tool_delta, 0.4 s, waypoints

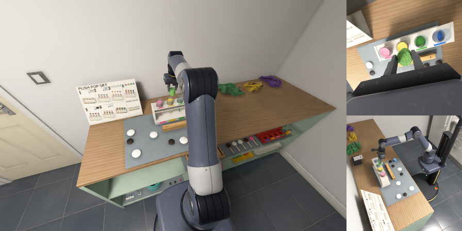R -7 449 687, -8 97 25, 95 1 30, 39. Base. Head -17 46. Camera 744, 0 72 70, 100 0 0

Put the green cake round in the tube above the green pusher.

R511567533500501500499 B500500500
